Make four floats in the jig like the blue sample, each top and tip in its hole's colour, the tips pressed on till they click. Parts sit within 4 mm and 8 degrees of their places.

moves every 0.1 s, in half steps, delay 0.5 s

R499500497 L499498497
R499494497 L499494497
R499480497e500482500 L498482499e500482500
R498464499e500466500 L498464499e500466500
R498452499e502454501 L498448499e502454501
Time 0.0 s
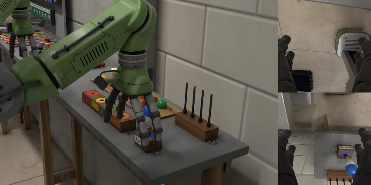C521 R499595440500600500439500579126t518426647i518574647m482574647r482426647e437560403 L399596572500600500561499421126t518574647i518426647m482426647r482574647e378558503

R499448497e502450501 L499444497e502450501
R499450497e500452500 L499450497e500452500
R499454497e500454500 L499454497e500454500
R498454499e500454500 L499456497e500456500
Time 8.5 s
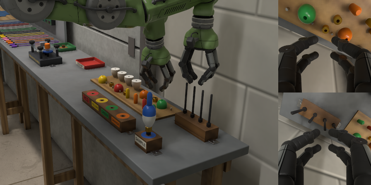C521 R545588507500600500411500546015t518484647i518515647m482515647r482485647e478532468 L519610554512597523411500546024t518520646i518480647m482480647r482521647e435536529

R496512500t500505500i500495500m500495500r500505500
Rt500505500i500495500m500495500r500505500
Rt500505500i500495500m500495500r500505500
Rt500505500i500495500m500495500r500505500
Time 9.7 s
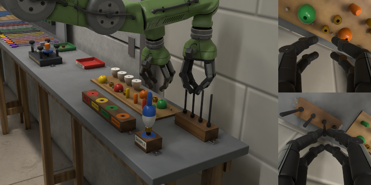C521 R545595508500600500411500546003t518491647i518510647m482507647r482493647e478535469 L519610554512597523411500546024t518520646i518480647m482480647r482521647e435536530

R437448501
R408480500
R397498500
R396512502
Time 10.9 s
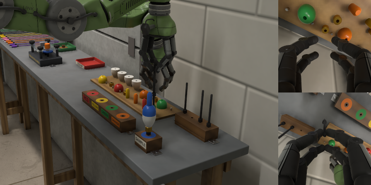C521 R513580508501600501411500546001t518492647i518509647m482506646r482494646e454538461 L519610554512597523411500546024t518520646i518480647m482480647r482521647e435536530

Re498502499
hold
hold
hold
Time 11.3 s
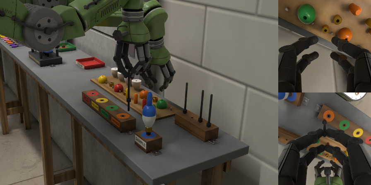C521 R496585508500600501411500546001t518492647i518509647m482506646r482494646e443543455 L519609554512597523411500546024t518520646i518480647m482480647r482521647e436535530

R496502500 L496518500
R497506501 L495536502
R497510501 L496544505
R500510500 L499538504t500498500i500503500m500503500r500497500
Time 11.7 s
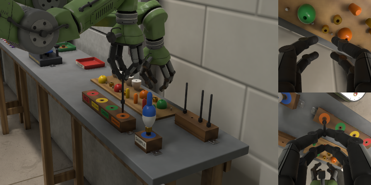C521 R493586508500600500411500546001t518492647i518509647m482506646r482494646e441543454 L519610554512597523411500546024t518520646i518480647m482480647r482521647e435536530

R498512499 L497528501t500495500i500506500m500505500r500494500
R498514499 L496516499m500505500
R496510500 Lt500495500i500506500m500505500r500494500
L496502499t500498500i500505500m500505500r500495500
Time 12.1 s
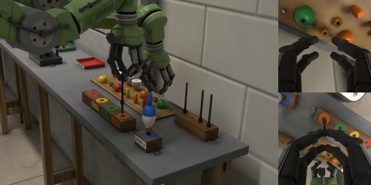C521 R493586508500600500411500546001t518492647i518509647m482506646r482494646e441544454 L518612554512597523411500546024t518520646i518480647m482480647r482521647e436536530

Lt500497499i500505498m500504498r500496498
Lt500494497i500509496m500507496r500493496
R500498500 L496502500502500501500m500506497r500494497
Lt500493498i500510497m500505499r500494499
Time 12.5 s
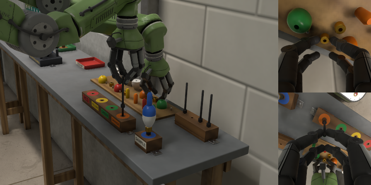C521 R493590508500600500411499546001t518492647i518509647m482506646r482494646e441545454 L519620554512597523411500546016t518517647i518484647m482484647r482516647e438537530

R498504499 Lm500503500r500497500
R498518499
R497524501t500503499i500495499m500497499r500503499 Lr500498499
R497522501t501500500i500499500m500499500r500501500
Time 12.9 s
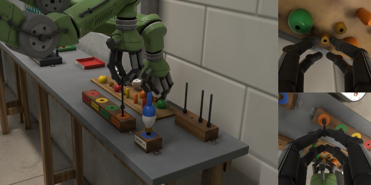C521 R493590508500600500411500546001t518492647i518509647m482506646r482494646e441546453 L519620554512597523411500546014t518516647i518486647m482489645r482510645e438536530

R500514500t500499500i500501500m500501500r500499500
R500506500t500498500i500501500m500502500r500498500
R498502499t500498499i500502499m500502499r500498499
R497502501t500497500i500503500m500503500r500497500
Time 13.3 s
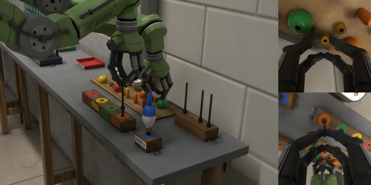C521 R493592508500600500411500546001t518492647i518509647m482506646r482494646e441547453 L519620554512597523411500546013t518515647i518486647m482493644r482507645e438536530

R497488501t500495499i500505499m500507500r500494500
R498462499t500496500i500504500r500494501
R504444495
R518436488498498499500r500497500
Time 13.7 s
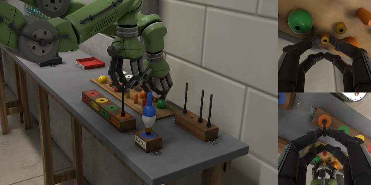C521 R493595508500600500411500546005t519490647i518511647m482507646r482492646e441548453 L519620554512597523411500546013t518515647i518486647m482493644r482506644e438536530

R540446475498496499500 L494488500
R562466462500494500500r500499500 L494464500
R576484454500494500500 L490442487
R579490451500494500500 L479432466
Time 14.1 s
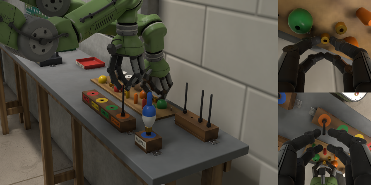C521 R493592508500600501411500546013t519485646i518515647m482513646r482487646e441547453 L519620554512597523411500546013t518515647i518486647m482493644r482506644e438536530

R580494450499494497500 L467434446
R580496450499494497500 L459438435
R580496450499494497500 L455444429
R581498452499492497500 L456450427
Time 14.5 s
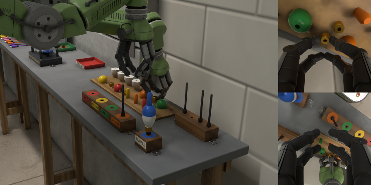C521 R502582503500600500410500544015t519485647i518515647m482515646r482485646e445541455 L518617554512597523411500546013t518515647i518486647m482493644r482506644e436537530

R575500456 L456454425
R567500462501494498500 L454456424
R553500469 L453456423
R534498479 L453458423
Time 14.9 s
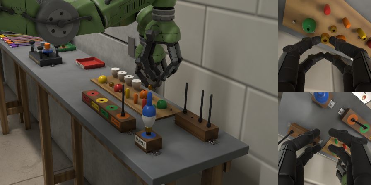C521 R519581493500600500408499540015t519485647i518515647m482515646r482485646e455538455 L513604544512596523411500546013t518515647i518486647m482493644r482506644e428540525

R515498489499498497500 L454462426
L459468435
Re503490503 L468474451e484474485
L477484465
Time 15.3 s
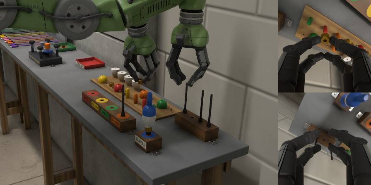C521 R536581484500600500406499535015t519485647i518515647m482515646r482485646e466535455 L504594529512596523411500546013t518515647i518486647m482493644r482506644e420541519

L486490482
L492496493498500499500
hold
hold
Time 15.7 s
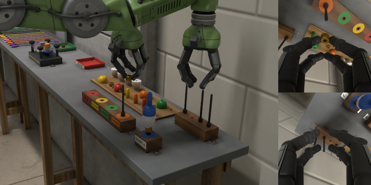C521 R541581481500600500406500534015t519485647i518515647m482515646r482485646e470534455 L496586513512596524411500546013t518515647i518486647m482493644r482506644e414540514

hold
hold
hold
R497496503
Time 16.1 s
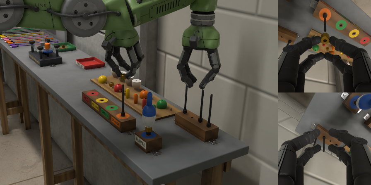C521 R541581481500600500406500534015t519485647i518515647m482515646r482485646e469533455 L493584508512596524411500546013t518515647i518486647m482493644r482506644e412538512

hold
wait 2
L496506499t500492497i500511496m500503499r500497499
L495514496
L497516497
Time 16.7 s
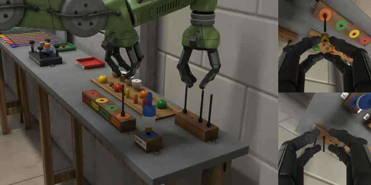C521 R541581481501600500406501534015t519485647i518515647m482515646r482485646e469533455 L493584508512597523411500546013t518515647i518486647m482493644r482506644e412538512

L496514499
L497514501
L497514501
L497510501
hold
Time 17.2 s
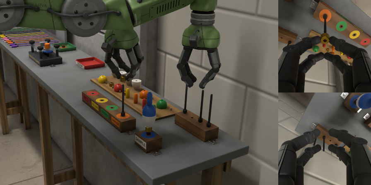C521 R541581481501600500406501534015t519485647i518515647m482515646r482485646e469533455 L493585508512597523411500546013t518515647i518486647m482493644r482506644e411538512

hold
hold
L496522500
R498500499 L496548500
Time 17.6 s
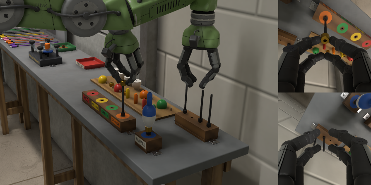C521 R541581481501600500406501534015t519485647i518515647m482515646r482485646e469533455 L493589508512597523411500546013t518515647i518486647m482493644r482506644e411540512

L497562501
L497560501
L497556501
R496498500 L496548500t500494498i500508497r500498499
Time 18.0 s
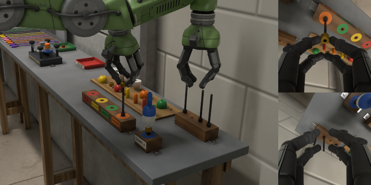C521 R541581481501600500406501534015t519485647i518515647m482515646r482485646e469533455 L493590508512597523411500546013t518515647i518486647m482493644r482506644e411540512

L496534500t500498499i500503499m500501499r500499499
L497520501t500501500i500499500m500499500r500501500
L497508501t500501500i500499500m500498500r500501500
R499498504 L497504501500500500500t500502500i500498500m500498500r500502500
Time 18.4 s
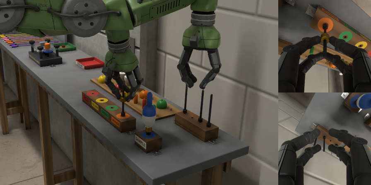C521 R541581481501600500406501534015t519485647i518515647m482515646r482485646e470533455 L493603508512597523411500546013t518515647i518486647m482493644r482506644e411545512

R505504519 L497502501t500502500i500498500m500497500r500503500
R513512537 L497498501t500502500
R521518556 L498478506500498500500t500507500i500493500m500490501r500511501
R525520563 L498458516497492501500t500505500m500489502r500512502
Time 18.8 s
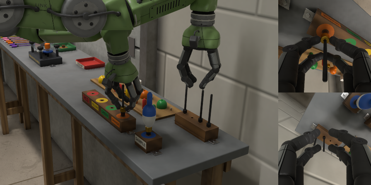C521 R541581481501600500406501534015t519485647i518515647m482515646r482485646e469533455 L493609508512597523411500546016t518516647i518484647m482492644r482507644e410548513

R524520561 L499464547495482502500m500490502r500511502
R518516552 L500482577494472504500i500498499m500494501
R513512539 L500494594492468503500e515490534
R507506526 L499500596493466502500m500498500r500502500e516490536
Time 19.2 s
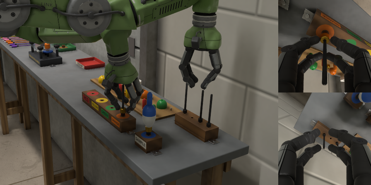C521 R543582485500600500406500534015t519485647i518515647m482515646r482485646e472533457 L493610508512597523411500546019t518518647i518483647m482490644r482509644e410548513

L498504598493464502500
R497498503 L498504598493464502500
L499504596491464501500
L499506596491466501500
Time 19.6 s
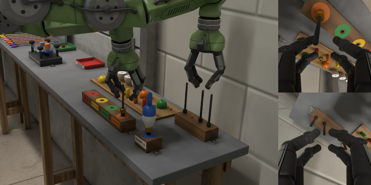C521 R548587498500600500406500534015t519485647i518515647m482515646r482485646e478532464 L493604519507598521405500532030t518523647i518477647m482479646r482521646e411546516

L498508598492466499500
L500508599494466500500
L499508596494464500500
L499506596493464497500
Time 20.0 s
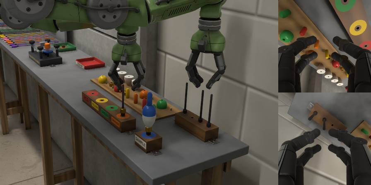C521 R549588501500600500406500534015t519485647i518515647m482515646r482485646e480531466 L493605540501599516400500507030t518523647i518477646m482477646r482523646e414545524

L497508595493466495500
L498508594493468495500
L497508585493470495500
L498504572495474496500
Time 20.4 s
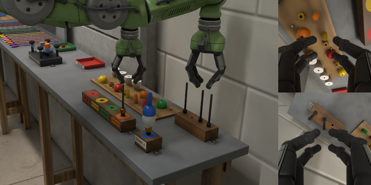C521 R549588501501600500406501534015t519485647i518515647m482515646r482485646e480531466 L493607560497600509402499482030t518523647i518477646m482477646r482523646e419544533

L497504551497482497500
L498500532499488497500
L497500514
hold
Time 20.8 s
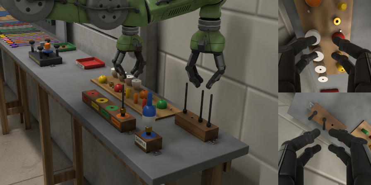C521 R549588501501600500406501534015t519485647i518515647m482515646r482485646e479531466 L492609580498600502409499457030t518523647i518477646m482477646r482523646e423541544

hold
hold
hold
L498498499
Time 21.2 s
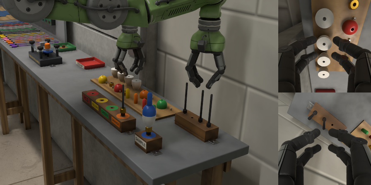C521 R549588501501600500406501534015t519485647i518515647m482515646r482485646e479531466 L492610590500600500416500446030t518523647i518477646m482477646r482523646e425538551

R498498499
R499500497
hold
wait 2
R498510499
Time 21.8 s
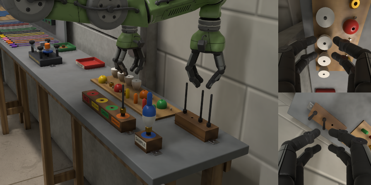C521 R549588501501600500406501534015t519485647i518515647m482515646r482485646e480531466 L492610590500600500416500446030t518523647i518477646m482477646r482523646e425538551

R496522499
R496528499
R496526499t500503500i500497500m500498501r500502500
R498520499t500505500i500495500m500496501r500505500
R498512499t500505500i500494500m500496500
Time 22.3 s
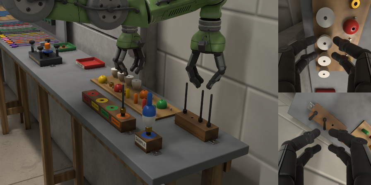C521 R549588501501600500406501534015t519485647i518515647m482515646r482485646e480531466 L492610590500600500416500446030t518523647i518477646m482477646r482523646e425538551

Rt500505500i500494500m500494500r500505500
R496500499t500505500i500494500m500494500r500505500
Rt500501500i500499500r500505500
Rm500495500r500505500
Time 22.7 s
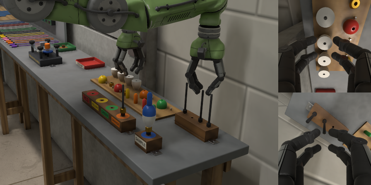C521 R549593501500600500406500534015t519485647i518515647m482515646r482485646e480533466 L492610590500600500416500446030t518523647i518477646m482477646r482523646e425538551

Rt500504499i500494498m500497499r500502499
Rt500507497i500490496m500493496r500506497
R498494499
R498470499i500490496
